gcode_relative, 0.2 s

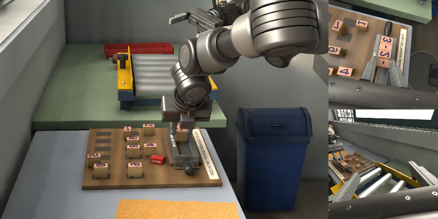R 515 -301 219, 67 73 -13, 73 -62 30, 110. L 516 152 52, 8 -61 -79, -99 -13 0, 29. Base. Camera 515 1311 512, 4 -94 -33, -100 -5 2

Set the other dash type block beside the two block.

T2 G91 G1 X-0.6 Y-1.2 Z-3.7 A0.0 B0.0 C0.0 S19.4
